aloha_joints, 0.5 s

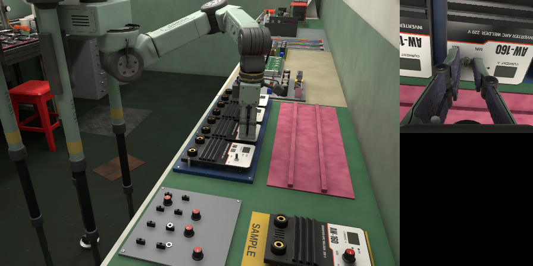R joints -49 108 86 117 72 86 -73, 643 -89 853, 0 0 -100, -8 100 0, 17. Torso joints 579. Base. Camera 735 -927 1264, -24 86 -45, 96 26 0
[-0.847, 1.893, 1.493, 2.034, 1.248, 1.495, -1.273, 0.14, 0.579, 0.000, 0.000, 0.000]

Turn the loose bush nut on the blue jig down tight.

[-0.863, 1.901, 1.498, 2.050, 1.246, 1.484, -2.283, 0.15, 0.579, 0.000, 0.000, 0.000]
